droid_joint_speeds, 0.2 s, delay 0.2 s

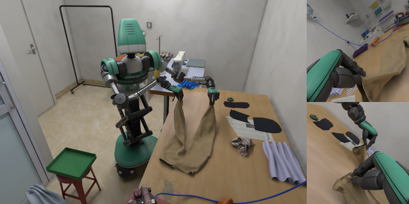R joints 63 8 -69 106 28 -69 40, 440 194 993, 20 21 -96, 67 69 29, 0, tips 14 40 126, 23 51 126, 7 52 127, -10 43 56, -22 42 51. L joints 36 45 -7 79 90 -53 -47, 636 344 988, 43 -30 -85, -70 48 -53, 0, tips 15 -42 125, 26 -48 125, 6 -49 126, -11 -43 56, -22 -41 51. Torso joints 269. Base. Camera 1410 -700 1731, -72 48 -51, 56 83 -1

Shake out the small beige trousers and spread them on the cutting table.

[-0.12, -0.18, -0.15, -0.17, -0.11, 0.11, 0.02, 1.00, 0.000, 0.000, 0.000, 0.000, 0.000, 0.000, 0.000, 0.000, 0.000, 0.000, 0.000, 0.000, 0.000, 0.000, 0.000, -0.29, 0.06, 0.19, -0.03, 0.15, -0.04, -0.26, 1.00, 0.000, 0.000, 0.000, 0.000, 0.000, 0.000, 0.000, 0.000, 0.000, 0.000, 0.000, 0.000, 0.000, 0.000, 0.000, 0.000, 0.000, 0.000, 0.00]
